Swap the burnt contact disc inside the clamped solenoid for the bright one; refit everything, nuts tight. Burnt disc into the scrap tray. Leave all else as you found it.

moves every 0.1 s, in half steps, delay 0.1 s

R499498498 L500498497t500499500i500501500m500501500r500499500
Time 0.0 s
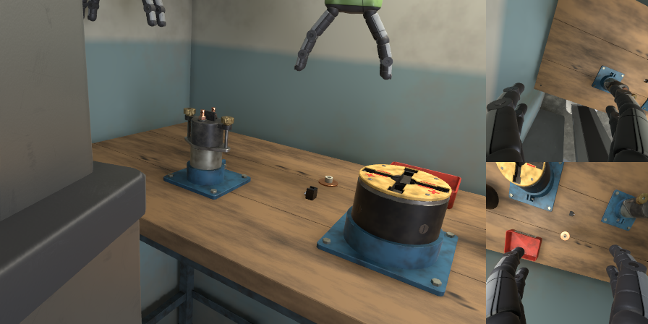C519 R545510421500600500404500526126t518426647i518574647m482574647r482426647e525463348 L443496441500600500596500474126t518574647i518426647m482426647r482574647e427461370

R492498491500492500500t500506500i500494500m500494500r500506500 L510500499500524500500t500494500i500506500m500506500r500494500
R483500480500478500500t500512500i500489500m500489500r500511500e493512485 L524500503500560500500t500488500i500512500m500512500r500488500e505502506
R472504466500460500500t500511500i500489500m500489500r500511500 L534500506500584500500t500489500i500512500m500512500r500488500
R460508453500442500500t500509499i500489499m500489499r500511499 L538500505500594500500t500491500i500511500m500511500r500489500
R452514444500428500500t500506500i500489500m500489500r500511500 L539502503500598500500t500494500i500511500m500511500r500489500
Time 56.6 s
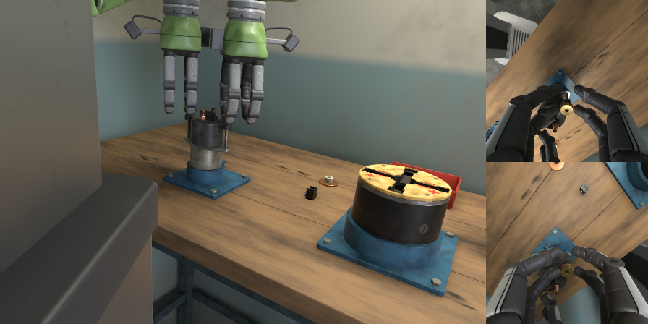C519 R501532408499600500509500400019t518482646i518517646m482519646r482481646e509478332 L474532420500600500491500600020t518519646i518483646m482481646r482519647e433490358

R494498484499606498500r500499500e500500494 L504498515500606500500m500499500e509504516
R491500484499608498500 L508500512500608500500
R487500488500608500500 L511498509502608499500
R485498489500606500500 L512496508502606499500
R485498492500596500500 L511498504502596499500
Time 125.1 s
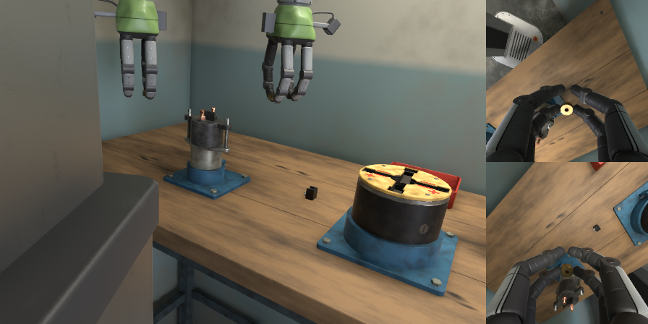C519 R519523422499600501533501406006t519489645i518511644m482517647r482483646e513477346 L457525421500600500465500594009t519513645i518488645m482483647r482517647e426488355

R422502448497482500500t500511495i500484493m500479490r500521491 L575496486500486500500t500489495i500515493m500522490r500478490
R427504476t500508497i500489495r500521491 L563506497t500493497i500510496m500521491r500479491
R451516492t499500500i500499500m500488496r500512496 L538516502t500497499i500504499m500517493r500483493
R476528497t500494502i500508503m500497499r500504499 L514522501t500505502i500493503m500507498r500493498
R492518496 L503516497t500507503i500491504m500504499r500496499
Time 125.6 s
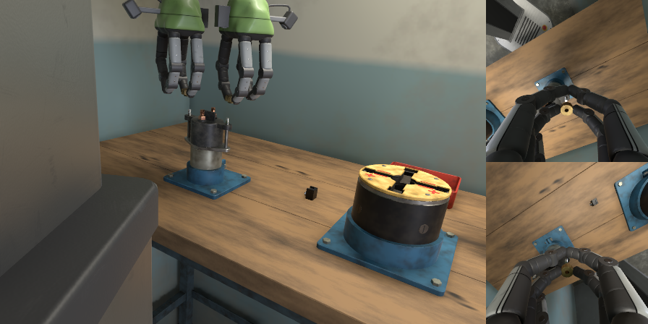C519 R501524410500600500546500411000t519493643i518505642m482516646r482484646e509479335 L474525418499600500454500589000t519507643i518495642m482484646r482516646e433484357

R497504497i500506502 Lt500506502
Rt500504499i500495498m500488496r500512496 Lt500498499i500502499m500512495r500488495
Rt500510496i500486494m500480492r500519492 Lt500490496i500514494m500520492r500480492
Rt500512496i500484493m500478491r500521491 Lt500489496i500516493m500522491r500479491
Rt500508497i500489495m500479491 Li500511495m500521491r500479491
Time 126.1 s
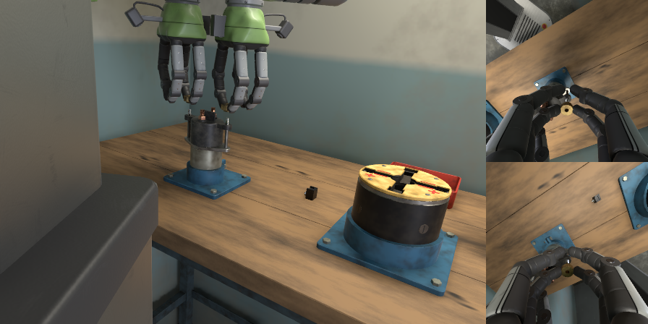C519 R500527410500600499546500411000t519492644i518507643m482516646r482484646e509480335 L475527418500600500454500589001t519509644i518492643m482484646r482516646e433486356

Rt500501500i500499500m500488496r500512496 Lt500498499i500503498m500517493r500483493
R502500499t500494502i500507503m500497499r500504499 Lt500505502i500493503m500507498r500493498
Lt500507502i500491503m500504499r500496499
hold
Rt500503498i500496497m500488495r500512495 L499498498t500498499i500502499m500512496r500488496
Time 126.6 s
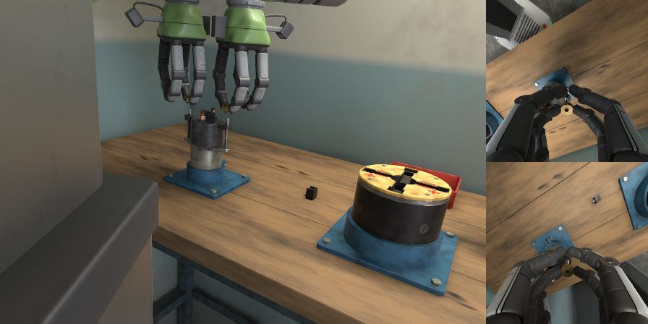C519 R500527410500600499546499411004t519490645i518509644m482517647r482483647e509480335 L474527418500600500454500589004t519511644i518491644m482483647r482517646e433486356

Rt500510495i500486493m500480491r500519491 Lt500490496i500513494m500520491r500480491
Rt500511495i500484493m500478491r500521491 Lt500488495i500516493m500522490r500478490
R499500498i500489495m500479491 L499500498t500492497i500511495
R499508498t500501500i500499500m500488496r500511496 L499510498t500498499i500504498m500517493r500483493
R497518497t500495502i500508503m500496499r500503499 L499518498t500505502i500493503m500507498r500493498
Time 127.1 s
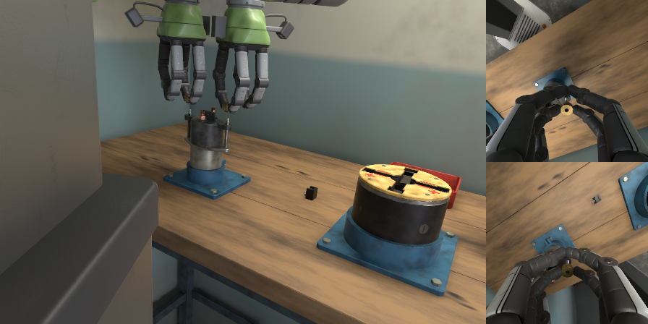C519 R500527410500600499546499411000t519493643i518505642m482516646r482484646e509480335 L474527418500600500454500589000t519507643i518495642m482484646r482516646e433486357

R497520497t500495502 L499518498t500507503i500491504m500504499r500496499
R499516498 L499516498t500506502i500492503
Rt500503499i500496498m500488496r500512496 L499510498t500498499i500502498m500512495r500488495
R499502498t500510496i500486494m500480492r500520492 Lt500490496i500513494m500520492r500480492
R499500498t500511495i500484493m500478491r500521491 L499500498t500489495i500515493m500522490r500479491
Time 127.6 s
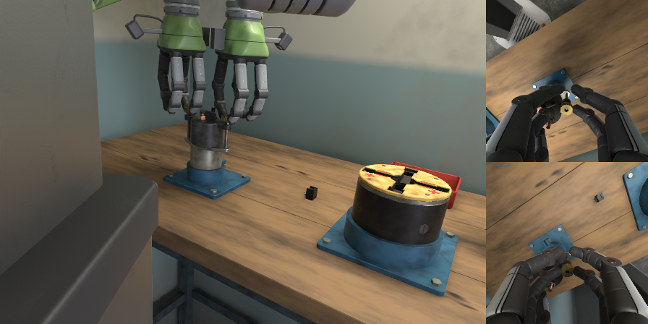C519 R500532410500600499546499411006t519489645i518511644m482517646r482483646e509482335 L474532418500600500455500589009t519513645i518488645m482483647r482516646e433488356

R499500498i500489495m500479491 Li500511496
Rt500501500i500499500m500488496r500511496 Lt500498499i500503499m500517493r500484493
Rt500494502i500508503m500496499r500503499 Lt500505502i500493503m500507498r500494498
Lt500507503i500491504m500504499r500496499
Rt500496501i500506502 Lt500506502i500492503r500496499
Rt500504498i500495498m500488495r500511496 Lt500498499i500503499m500512496r500488496
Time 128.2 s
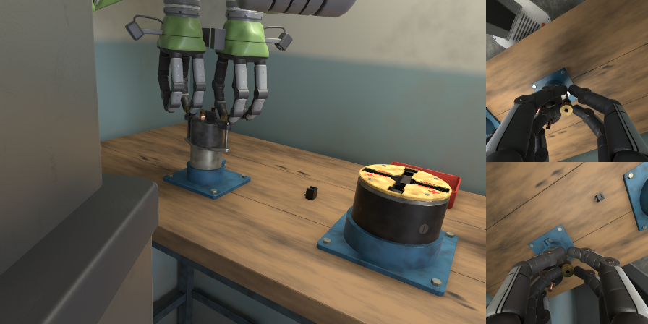C519 R500532410500600499546500411004t519489645i518510644m482517647r482483646e509482335 L474532418500600500454500589004t519511644i518491644m482483646r482516646e433488356

R499500498500504500500t500510496i500486494m500480492r500519492 L499500498500504500500t500490496i500514494m500520492r500481492
R500500494500522500500t500511495i500484493m500479491r500521491 L498500501500522500500t500489496i500516493m500522491r500479491
R501498492500546500500i500489495m500479491 L497498505500546500500i500511495
R502498487500572500500t500501500i500499500m500488496r500511496 L496498508500572500500t500498499i500503498m500517493r500483493
R500498484502592499500t500494502i500507503m500496499r500503499 L498498513500592500500t500505502i500493503m500507498r500494498
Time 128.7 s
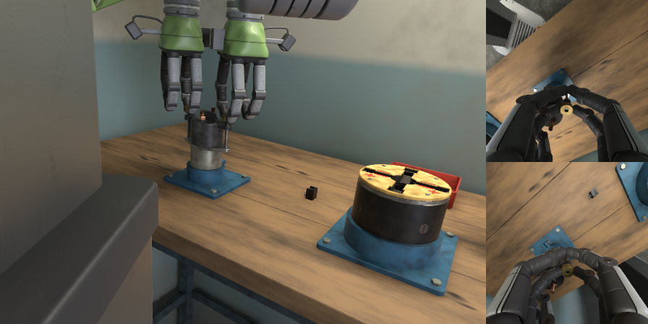C519 R500532409500600499529499404000t519493643i518505642m482516646r482484646e509483334 L474532419500600500471500596000t519507643i518495642m482484646r482516646e433488357

R497498484502598499500i500507503 L500498513500598500500t500507502i500491503m500504499r500496499
R494500484500598500500i500506502 L502498512500598500500
R493500485498600501500t500504499i500496498m500488496r500511496 L505500512502600499500t500498499i500503499m500512496r500488496
R491500487500600500500t500511496i500486493m500480491r500519492 L508500509502600499500t500490496i500514494m500520491r500480491
R487500488500600500500t500512495i500484492m500478490r500521491 L509498508500600500500t500489495i500516493m500522490r500478490
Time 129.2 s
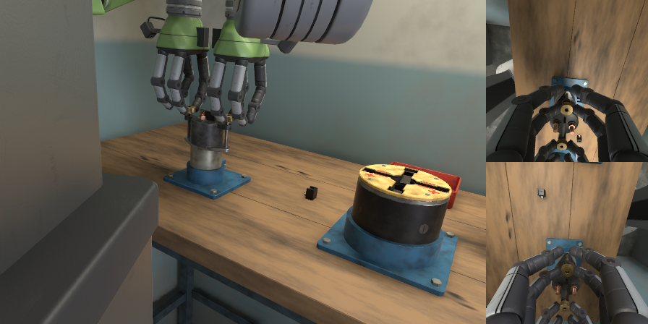C519 R500532405499600500443500418006t519489645i518511645m482517646r482484646e509488331 L475532423500600500558500582009t519513645i518488645m482483647r482517647e435489360

R487500490500598500500t500507497i500489495m500479491 L511498507500598500500i500511495
R486498493500586500500t500501500i500499500m500488496r500511496 L511498504500586500500t500498499i500503498m500517493r500483493
R488498495500570500500t500494502i500507503m500496499r500503499 L508498501502570499500t500505502i500493502m500507498r500493498
R493498498498540501500i500507503 L504498499502540499500t500507503i500490504m500504499r500496499
R497498500500514500500r500504499 L500498497500514500500i500492503
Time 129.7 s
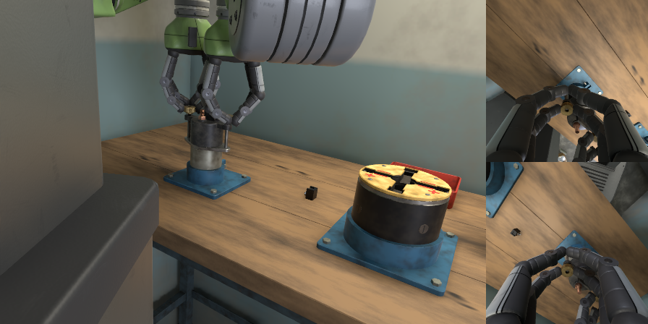C519 R497532403500600501401500488000t519492644i518507643m482516646r482484646e509492330 L478532425500600500599500512000t519508643i518494642m482484646r482516646e437489362

R499500498500502500500t500503499i500495498m500488496r500512496 Lt500498499i500502499m500512495r500488495
Rt500511496i500486493m500480492r500519492 Lt500490496i500514494m500519492r500479492
Rt500512495i500484492m500479491r500521491 Lt500488495i500516493m500521490r500478490
Rt500508496i500489495 Lt500492497i500511495
R499498498500498500500t500505498i500492497m500481492r500519493 L499498498500498500500t500496498i500506497m500519492r500480492
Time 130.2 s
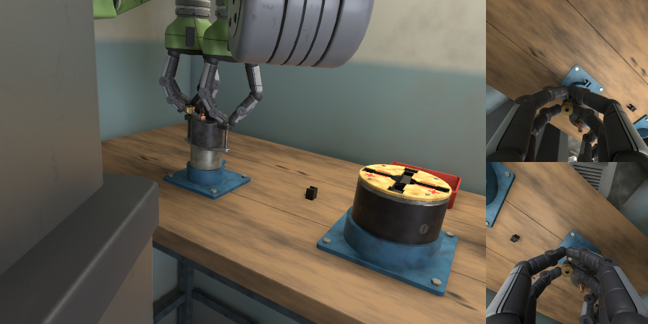C519 R497532404500600500400500494000t519494644i518505642m482516646r482484646e509492330 L478532425500600500600500506000t519507643i518495642m482484646r482516646e437490362

R500498497500492500500t500497500i500501500m500489496r500510496 L497498497500492500500t500503501i500498501m500510496r500489496
R504498499500470500500t500488502i500512503m500500499r500500499 L495498497500470500500t500511503i500487504m500499500r500500499
R510500502500432500500t500485503i500517505m500505501r500495501 L488498495500432500500t500514504i500483505m500495501r500504501e495506497
R512500505502402499500i500515504r500495501 L485498492500404500500i500486504m500495501r500504501e492508494
R511498507502394499500t500495501i500508502m500504500r500495501 L485498489500394500500r500504501
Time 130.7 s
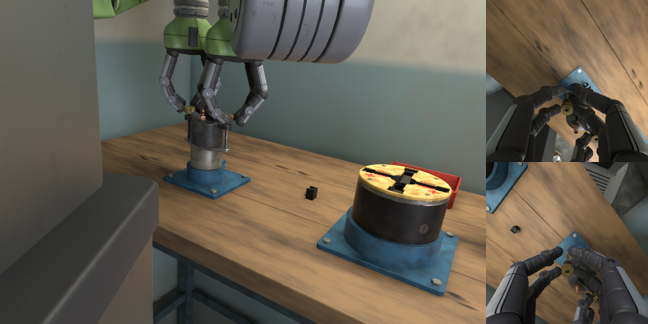C519 R498532404499600500405499468013t519484645i518513645m482518646r482483646e509491331 L477532424500600500595500532014t519516646i518486645m482483646r482518646e436490362

R511498509500394500500m500502500r500498500 L487498488500392500500m500498500r500502500
R509498511500392500500 L490500485500392500500t500500499
R505498512500392500500m500499500r500501500 L493500485500392500500r500500499
R502498514500394500500i500499500 L496500483500392500500t500499500r500499500
R499498514502398499500 L499498483500398500500
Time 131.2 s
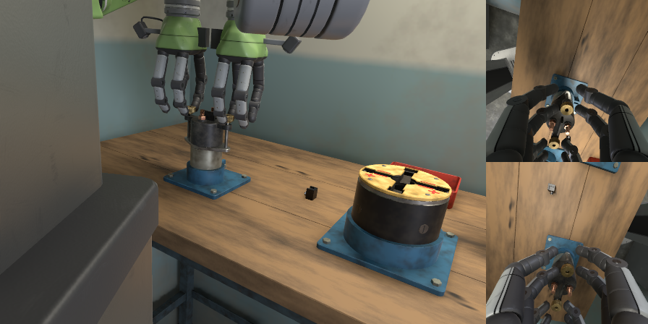C519 R500532407499600499478499403026t519479646i518521647m482521647r482479646e509486332 L474532421500600500523500597026t519521646i518479647m482479647r482521647e434490359

R496500511503410500500 L501498483498410501500
R496500508501432502500 L502500487498432501500
R498498504500466500500 L502500493500468500500
hold
L499498498500500500500
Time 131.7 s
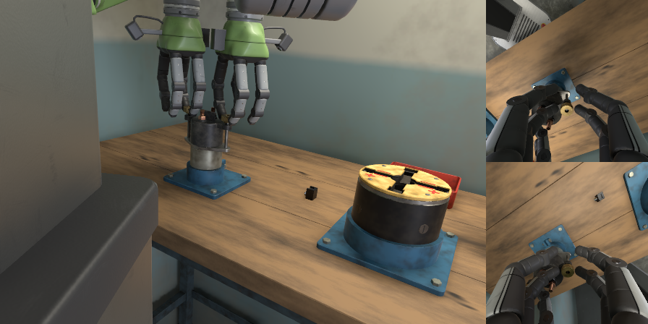C519 R500532410500600499546500411025t519479646i518520647m482520647r482479647e509483335 L474532418500600500454500589025t519520647i518479647m482479647r482521647e433489356

L499498498
hold
hold
hold
R499498496
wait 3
R499498498500502500500t500504500i500495500m500495500r500505500 Lt500494500i500505500m500505500r500494500
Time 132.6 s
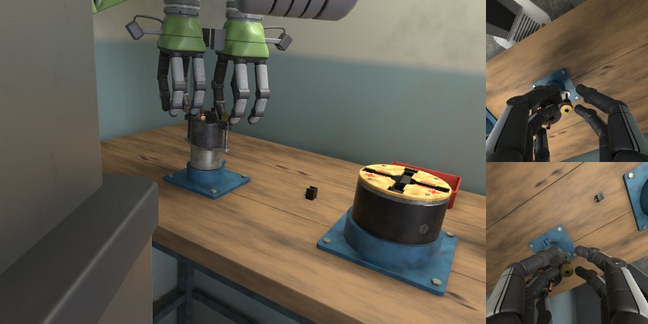C519 R500532410500600499546500411025t519479646i518520647m482520647r482479647e509483335 L474532418500600500454500589025t519520647i518479647m482479647r482521647e433489356

R499498498500504500500 L499498498500502500500
R500498497500504500500t500504500i500495500m500495500r500505500 L499498498500506500500t500494500i500506500m500505500r500494500
R500498497500506500500t500504501i500496500m500499500r500501500 L499498498500508500500t500499499i500502499m500502499r500498499
R500500497500512500500t500504501m500500499 L498500501502510499500t500496498i500506498m500507497r500492497
R500500494500522500500t500502499i500495498m500494498r500507498 L498500501502520499500t500492497i500512495m500514495r500485494
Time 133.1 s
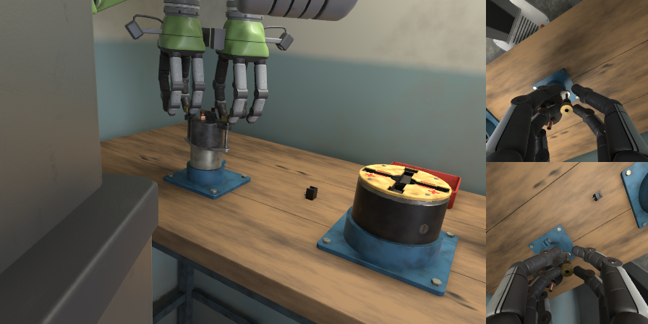C519 R500532410500600499542499409014t519484647i518515647m482518647r482482647e509483335 L474532418500600500459500591014t519514646i518484646m482482647r482517647e433489356

R501498489502554499500t500505497i500489495m500486495r500514495 L498498507500554500500t500488494i500518492m500520491r500479490
R500498484502588499500t500509495i500483492m500480492r500521492 L498498513500588500500t500490496r500479491
R499500483500602500500t500509496i500485493m500480492r500521491 L499498514500602500500t500495497i500508496m500520492
R497500484500604500500t500506497i500491496 L503498513500606500500t500501501i500498501m500511496r500489496
R494498484500606500500t500499500i500502501m500489496r500511496 L505498512500606500500t500505502i500493503m500504499r500495499
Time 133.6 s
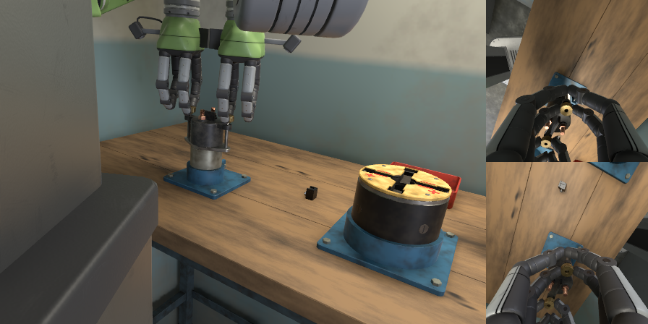C519 R500532407500600500475500403000t519491644i518503642m482516646r482484647e509486332 L474532422500600500525500597000t519507643i518495642m482483646r482515646e434489358

R491498484500606500500t500495502i500508503m500495499r500505498 L506498510502606499500t500505502i500493503
R488498486500604500500t500495502 L511498509502606499500t500502501i500498501m500508498r500491497
R487500488500604500500t500498501i500503501m500492497r500509497 L512498505500604500500t500495497i500508496m500515494r500484493
R488500492498592501500t500506498i500492497m500484494r500516494 L513498502500592500500t500490496i500513494m500520492r500479491
R488500495498574501500t500510496i500486494m500479491r500521491 L508498501500574500500t500492496m500520491
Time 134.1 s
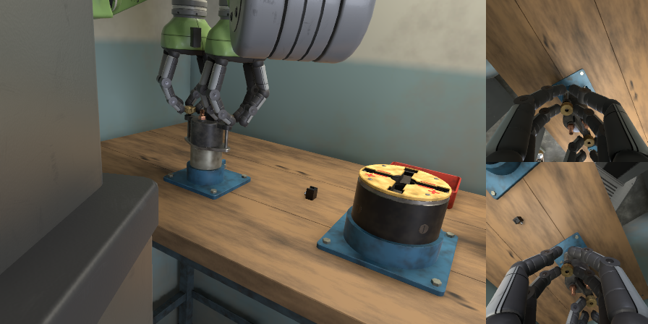C519 R498532404500600500405500468006t519487645i518509644m482516647r482483647e509491330 L477532425500600500595500533000t519508644i518493643m482484646r482516647e436490362

R492498496500542500500t500508496 L504498499502544499500t500497499i500504499m500515494r500483493
R497498497500514500500t500502498i500496498m500484493r500516493 Lt500505502i500494503m500505498r500494498
Rt500495502i500506503m500494498r500506498 Lt500506502i500492503m500504499r500495498
Rt500494502i500508503m500495498r500505498 Li500494502
Lt499500500i500499500m500507497r500491497
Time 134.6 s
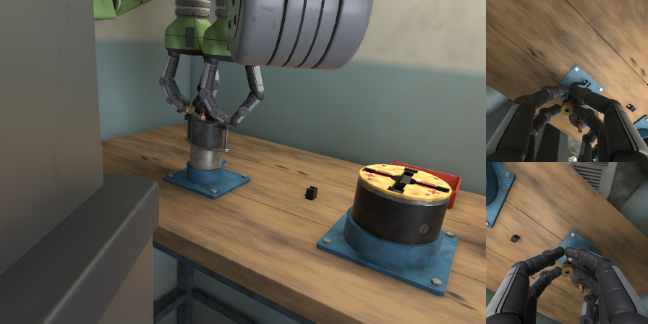C519 R497532403500600500400500494000t519489644i518505643m482517647r482484647e509492331 L478532425500600500600500506006t519511645i518490645m482483646r482517647e437490362

R500500497500494500500t500496501i500506502m500497499r500503499 L497498497500494500500t500501500i500499500m500505498r500494498
R502500499500482500500t500495501i500508502m500501500r500499500 L496498498500482500500t500505501i500495501m500500499r500499499
R506498500500448500500t500494501i500510501m500503500r500496500e502484499 L490498495500448500500t500509502i500491502m500496501r500503500e500500503
R511498501500412500500m500504500 L485498492500412500500r500504500e496508498
R512500505502396499500r500497500 L485498489500396500500m500496501e492504494
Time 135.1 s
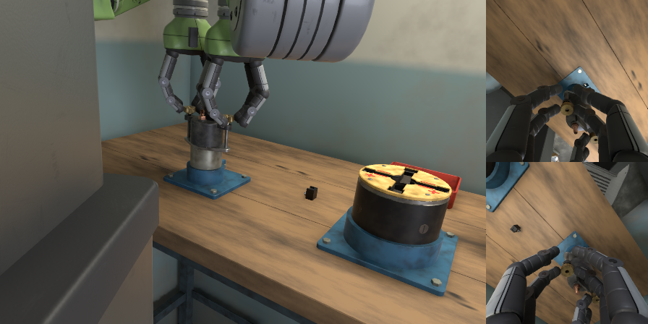C519 R498532404500600500406499466020t519481646i518517646m482519647r482481647e509491330 L477532424500600500594500534018t518518646i518483646m482482646r482519647e437490362

R512500508502394499500 L485500489500394500500t500502500m500498500
R510498512500394500500 L490498488500392500500
R506498513500394500500 L491500484498392501500i500499500
R502498514501392502500m500499500 L496500483500392500500
R500498513500394500500 L497500481500394500500
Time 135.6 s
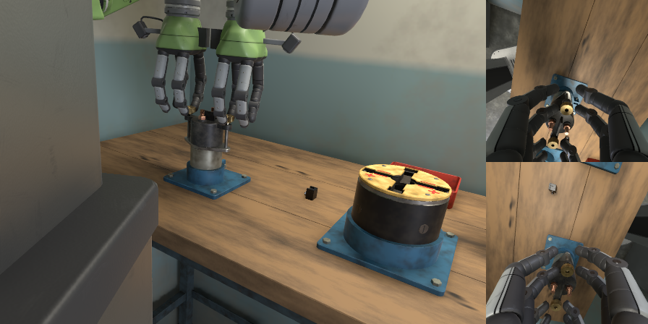C519 R501532407500600500479500402025t519479646i518520646m482521647r482479647e509486332 L474532421500600500521500598025t518521647i518480647m482479647r482521647e434491359

R499498511502404499500 L500498482500404500500
R495498510503420500500 L501498486500422500500
R497498505501454502500 L501500492500454500500
R498498501500484500500
hold
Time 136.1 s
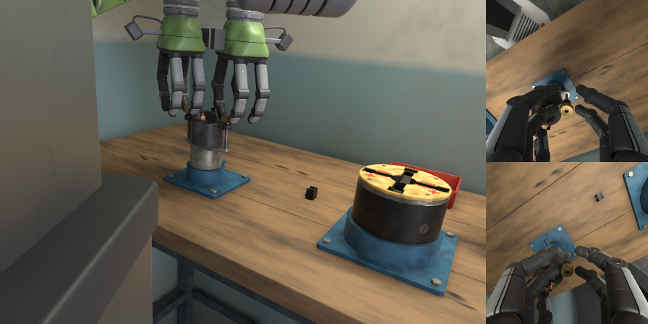C519 R500532410499600500546500411025t519479646i518520646m482520647r482479647e509482334 L474532418500600500454500589025t518521647i518479647m482479647r482521647e433490356

L500498500500500500500
hold
Rt500503500i500498501m500497500r500503500 Lt500497500i500503500m500503500r500497500
R500498497500502500500t500505500i500496501m500495500r500505500 L500498497500502500500t500495500i500505500m500505500r500495500
R500498497500504500500m500495500r500505500 L500498497500504500500m500505500r500495500
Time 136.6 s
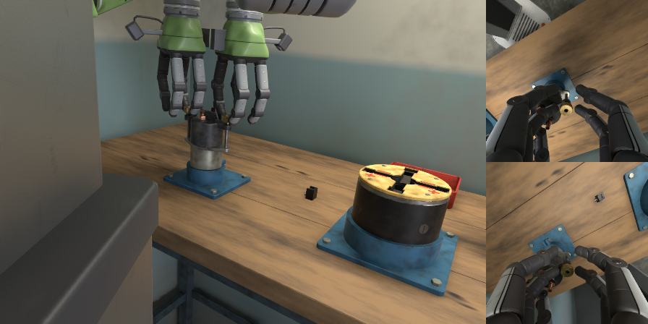C519 R500532410500600499546500411023t519480646i518520647m482519647r482480647e509482335 L474532418500600500454500589023t518519647i518480647m482480647r482520647e433490356

R499498498500506500500t500505500i500494500m500495500r500505500 L499498498500504500500t500495500i500505500m500505500r500495500
R499500498500506500500t500501500i500497499m500497499r500504499 L499498498500506500500t500499499i500502499m500503499r500497499
R500500497500510500500t500505498i500491496m500490496r500510496 L497498500500512500500t500495498i500508497m500510496r500490496
R500498494500522500500t500508496i500486493m500483493r500516493 L497500503500522500500t500492496i500514494m500516493r500483493
R501498489500556500500t500511495i500484492m500480491r500520491 L498500507500554500500t500489495i500516493m500520491r500480491
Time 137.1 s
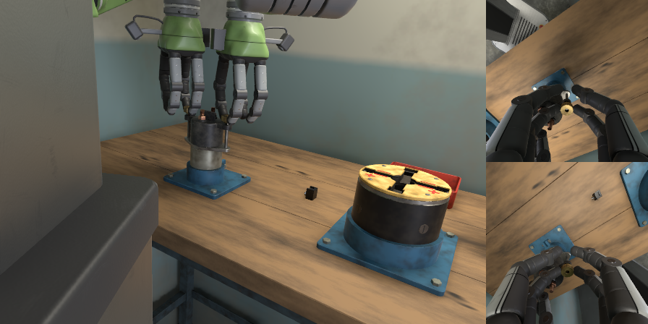C519 R500532410499600499539500408008t519487646i518511645m482517647r482484647e509482335 L474532418499600500462500592009t518513645i518488645m482483647r482517647e433490357

R501498483502588499500 L498498513500588500500
R499498483502602499500i500494498 L499498514500602500500i500506497
R496498483500604500500t500498501i500503502m500490496r500510496 L502496514502604499500t500502501i500497501m500510496r500490496
R493498482498606501500t500494503i500508504m500496499r500504499 L506496513502606499500t500506503i500492503m500504499r500496499
R490498485500606500500t500494502 L508498512500606500500i500492503
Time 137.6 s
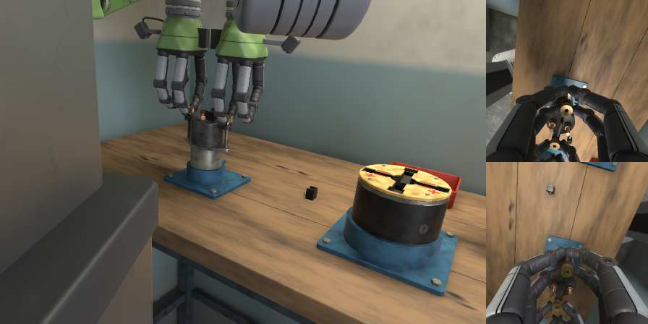C519 R500532406500600500456500410000t519491644i518505642m482516646r482483646e509486331 L475532422500600500544500590000t518509643i518494642m482484646r482516646e434490359

R487498488500606500500t500498500i500503501m500493497r500508497 L511498509500606500500t500502501i500497502m500508498r500493498
R487500490500604500500t500506497i500492496m500485494r500515494 L512498505500604500500t500494497i500507497m500515494r500485494
R486500493500590500500t500510495i500486493m500480491r500520491 L511498504502592499500t500490495i500514493m500520491r500480491
R488498495500574500500t500508497i500488495 L508498501500574497500t500492496i500512494
R492498496498544501500i500493497m500481492 L504498499500542500500t500496498i500507497r500481492
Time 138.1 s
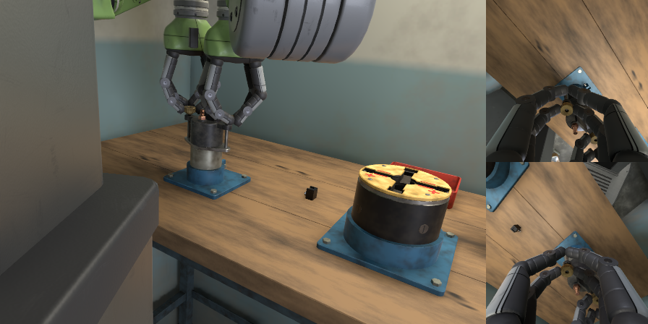C519 R497532404500600501402500481000t519492643i518504642m482516646r482484646e509491330 L478532425500600500598500519000t518508643i518495642m482484646r482516646e437490362

Rt500498501i500503501m500490496r500510496 L502498499500514500500t500502501i500498501m500510496r500490496
Rt500493502i500509503m500496499r500504499 Lt500506503i500492504m500504499r500496499
R500498497m500496499 Lt500506502i500492503m500504499
Rt500496502 Lt500504502r500496499
R500500497502494499500t500498501i500504501m500497499r500503499 L497498497500494500500t500503501i500495501m500503499r500498499
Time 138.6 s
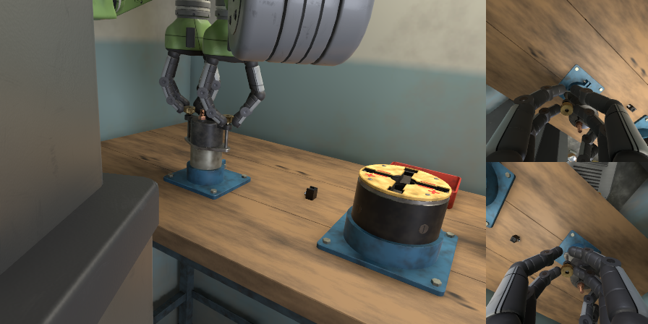C519 R496532403500600500400500494009t519486645i518511644m482517646r482483646e509492330 L478532425500600500600500507008t518513645i518489645m482483646r482517646e437490363

R502500499502482499500t500496501i500506502m500501500r500499500 L496498498500482500500t500505501i500494501m500499499r500501499
R508500501500448500500t500494501i500508502m500504500r500497500 L490500495500448500500t500507501i500492502m500496500r500503500
R513500502500412500500r500497500 L486500493500412500500r500503500
R512498505500396500500m500503500r500497500 L484500490500396500500i500496501e493510495
R511498509500392500500 L487498488500394500500e494508492
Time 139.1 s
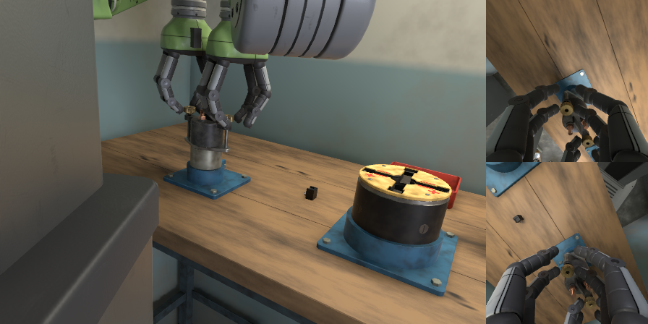C519 R499532404500600500415500448023t519480646i518519647m482520647r482480646e509490330 L476532424500600500585500552024t518520647i518480647m482480646r482520646e436490362

R509498511500392500500 L490498485500394500500
R506498513500394500500 L491498484500392500500
R503500513502394499500 L493500482498392501500
R500498513503396500500 L499498483498394501500
R498498513501404502500 L501500483500404500500
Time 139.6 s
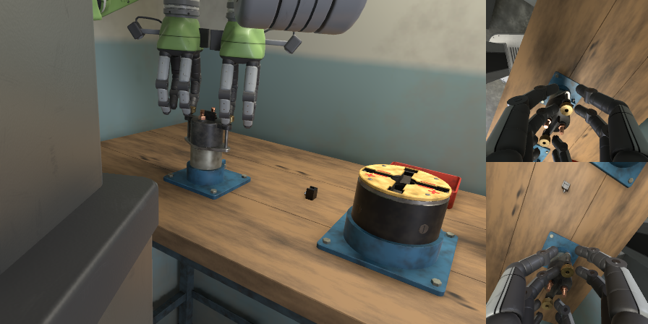C519 R501532408500600500499500400024t519480647i518520647m482521647r482479647e509485333 L474532420500600500500500600025t518521647i518480647m482479646r482521646e434491358

R498498510500420500500 L501500486500420500500
R497498505500454500500m500499500 L501498492500454500500
R497498500502484499500 L500498497500484500500
hold
hold
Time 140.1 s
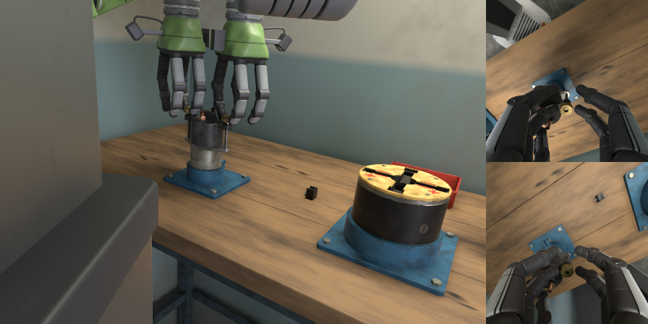C519 R500532410500600500546500411024t519480647i518520647m482521647r482479647e509483335 L474532418500600500454500589025t518521647i518480647m482479646r482521646e433490356

R500498497500502500500t500503500i500497500m500497500r500503500 L500500497500502500500t500497500i500503500m500502500r500498500
R500498497500504500500t500505500i500495500m500495500r500505500 L500500497500504500500t500495500i500506500m500505500r500496500
R499500498500506500500t500505500i500495500m500495500 L499498498500506500500t500495500r500496500
R499500498500506500500t500505500i500495500m500495500r500505500 L499498498500506500500t500495500i500505500m500505500r500496500
R500498497500510500500t500501499i500497499m500497499r500503499 L498498501500510500500t500499500i500502500m500501500r500499500
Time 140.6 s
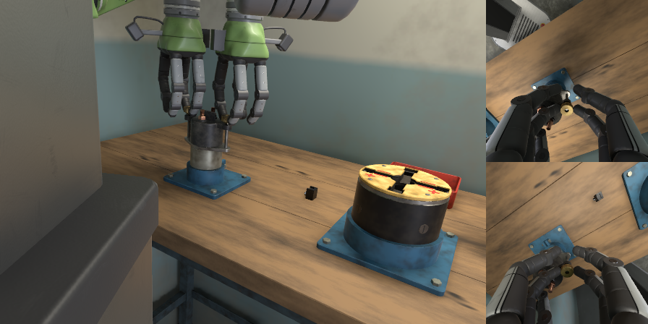C519 R500532410500600500543500410015t519484647i518516647m482518647r482482647e509483334 L475532418500600500457500590015t518516647i518484647m482482647r482518647e433490356

R500498494500522500500t500505498i500492497m500490497r500509497 L497498503500522500500t500497498i500506497m500507497r500493497
R501500489500556500500t500508496i500486494m500483493r500516493 L498498507500556500500t500493496i500512494m500514494r500487494
R501500486500588500500t500511495i500484492m500480491r500520491 L498500513502588499500t500488494i500518491m500520491r500480491
R499500483500602500500i500489494 L499498514502602499500t500491496i500514494r500481492
R496498483500604500500t500502499i500497498m500485493r500515494 L502498514500606500500i500508497r500482493
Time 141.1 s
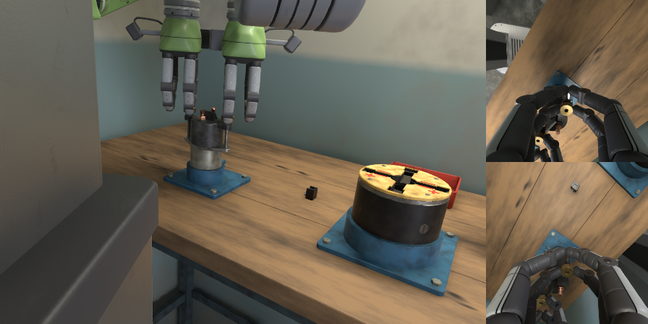C519 R501532408500600500494500400000t519492643i518504642m482516646r482484646e509485333 L474532421500600500506500600000t518508643i518496642m482484646r482516645e434490358

R493498485500606500500t500495502i500507503m500495498r500504499 L506498513500606500500t500501501i500499501m500510496r500491497
R490498485500606500500t500494502i500508503m500496499r500503499 L508498512502604499500t500505503i500493503m500504499r500497500
R487498488500606500500 L511498509502606499500t500505502i500493503
R487500490500604500500t500502499i500497499m500489496r500511496 L511498507500604500500t500501501i500498501m500508498r500494498
R486500493500592500500t500509497i500488495m500481492r500518493 L511498504500592500500t500494497i500508496m500515494r500486494
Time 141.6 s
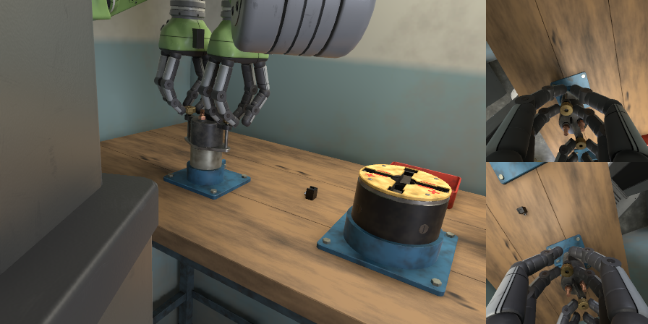C519 R498532404500600501413500451008t519487645i518511644m482517647r482483646e509490330 L477532424500600500587500549006t518513645i518491645m482483646r482517646e436490361

R489498496500574500500t500510496i500486494m500480491r500519492 L510498502500574500500t500490496i500514494m500520492r500481492e507504505
R493498498498542501500e500500503 L504498499502542499500t500492496i500511494e504508505
Rt500502499i500497499m500485494r500514494 L502498499502514499500t500497499i500504498m500515494r500486495
R500498497500502500500t500495502i500507503m500495499r500504499 L499498498500502500500t500505502i500493503m500504499r500496499
Rt500494502i500508503m500496499r500503499 Lt500506502i500492503r500497499
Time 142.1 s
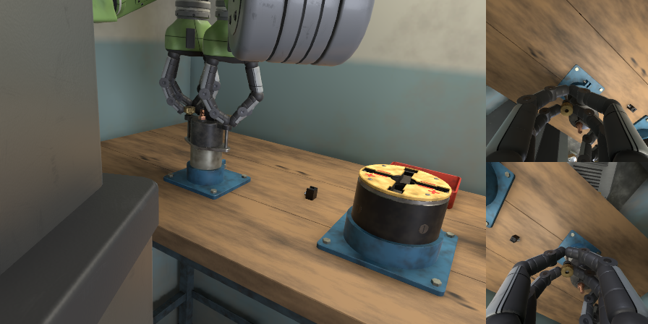C519 R497532403500600500400500494000t519492643i518504642m482516646r482484646e509492330 L478532425500600500600500506000t518508644i518496642m482484646r482516646e437491363

L499498498m500504499
R499500498500498500500t500499500i500501500m500492497r500507498 Lt500500499i500500499m500507498r500493498
R500500497500494500500t500499500i500501500m500495498r500504498 L499498498500494500500t500501500i500499500m500504498r500495498
R502498499500482500500t500495501i500506501m500500499r500499500 L496498498500482500500t500504501i500494502m500500499r500500499
R507498502500448500500t500493502i500510502m500504500r500496500 L492498496500446500500t500508502i500489502m500496500r500503500
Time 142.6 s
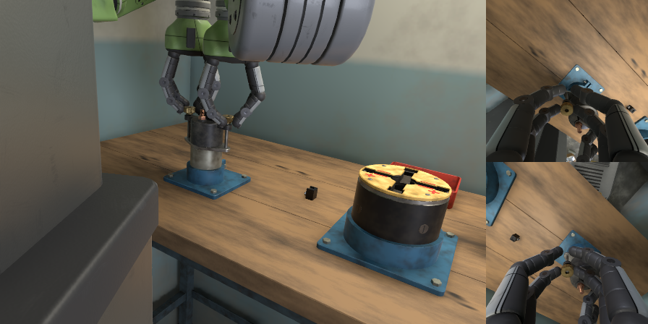C519 R497532403500600500400500490008t519487645i518511645m482517647r482483646e509492330 L478532425500600500600500510007t518513645i518490644m482483646r482517646e437491363

R513498502500412500500t500493502 L486498493500412500500i500490502r500504501
R514498504502396499500t500496501m500503500r500497500 L485500489500396500500m500497501
R511500507500394500500 L486500486500394500500
R509500511500392500500 L487498485500392500500m500499500
R506498513500392500500 L490498485500392500500
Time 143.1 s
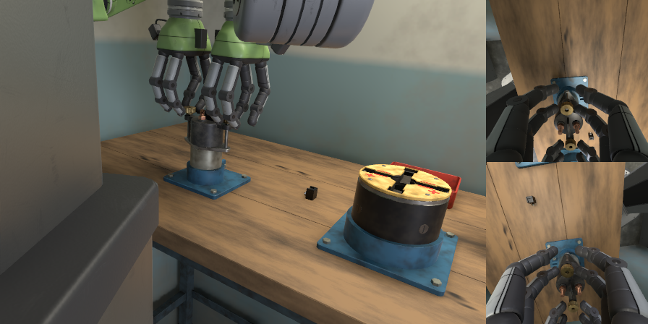C519 R500532405499600499442499418025t519479647i518520646m482521646r482479646e509488331 L475532423500600500558500582025t518520647i518479647m482479647r482521647e435491361

R502498514502394499500 L494500484500392500500
R500498516503396500500 L499500483500396500500e498500491
R498498513501404502500 L501498483498406501500e500504494
R498498510500420500500 L504498486498420501500e500498494
R498498504502454499500 L504498492500452500500
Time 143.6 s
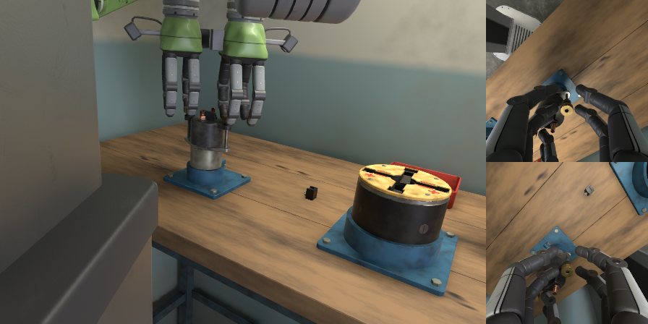C519 R500532409499600499534500406025t519479647i518520646m482521646r482479646e509483334 L474532419500600500467500594025t518521647i518479647m482479647r482521647e433491357

hold
R497500497500498500500
hold
hold
R499498498500502500500t500503500i500498500m500498500r500502500 Lt500497500i500503500m500503500r500496500
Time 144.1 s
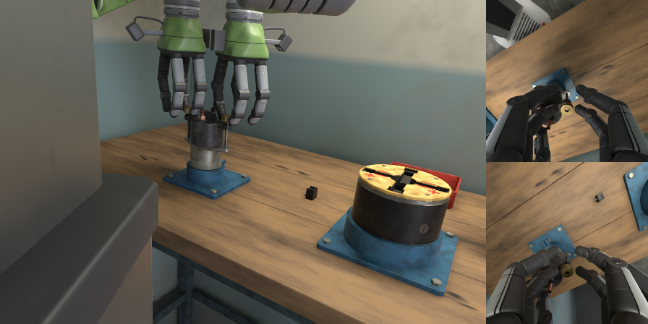C519 R500532410500600499546500411025t519479647i518520646m482521646r482479646e509482335 L475532418500600500454500589025t518521647i518479647m482479647r482521647e433491357

R500498497500504500500t500506500i500496500m500496500r500504500 L499500498500504500500t500495500i500505500m500505500r500494500
R500498497500504500500i500495500m500496500 Lt500495500i500505500
R500498497500506500500t500505500i500495500m500496500r500504500 L497498500500506500500t500495500i500505500m500505500r500495500
R500498497500512500500i500496500m500496500r500505500 L497498500500512500500t500499499i500502499m500502499r500496498
R502498496500522500500i500499500m500499500r500501500 L498498501500522500500t500496498i500507497m500509497r500490496
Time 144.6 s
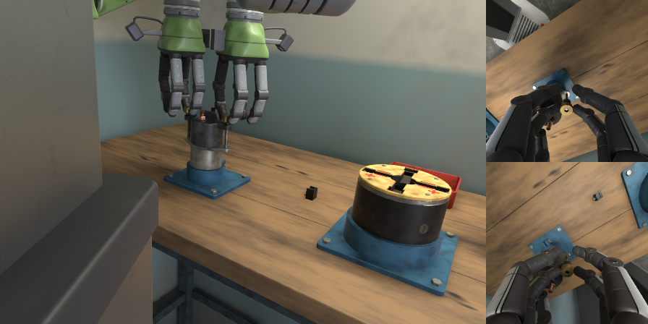C519 R500532410500600499542499409014t519486647i518515646m482518647r482482647e509482334 L474532418500600500458500591014t518514647i518485647m482482647r482517648e433491357

R502500490502554499500t500504498i500495498m500494498r500506498 L497500505500554500500t500492496i500513494m500516494r500483493
R500500484502588499500t500508496i500489495m500487495r500513495 L496498511500588500500t500488495i500517492m500520491r500479490
R497500481500602500500t500512494i500483492m500480491r500519491 L499498514502602499500t500491496i500513494r500479491
R496500483500604500500r500519492 L502498514502606499500t500495498i500507497
R493498482500606500500i500491496 L505498512500606500500t500502501i500498501m500510496r500489496
